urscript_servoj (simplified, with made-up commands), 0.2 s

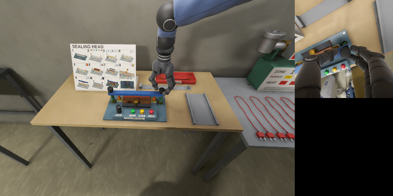R joints 128 28 -127 117 -60 22 -62, 677 -124 121, -1 0 -100, -57 -82 0, 33, tips 0 -28 177, 15 28 178, -15 27 178. Torso joints 603. Base. Head -4 43. Camera 139 -11 573, 72 -5 -69, -7 -100 0
servoj([2.2425, 0.4863, -2.2193, 2.0418, -1.0451, 0.3924, -1.0736])
rq_move(200)
set_thumb([0.000, -0.028, 0.177])
set_index([0.015, 0.028, 0.178])
set_middle([-0.015, 0.027, 0.178])
set_torso([0.603])
set_base([0.000, 0.000, 0.0000])
set_head([-0.0705, 0.7576])

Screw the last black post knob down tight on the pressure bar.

servoj([2.2467, 0.4870, -2.2216, 2.0481, -1.0407, 0.3852, -1.1299])
rq_move(201)
set_thumb([0.000, -0.027, 0.177])
set_index([0.015, 0.027, 0.178])
set_base([0.000, 0.000, 0.0002])
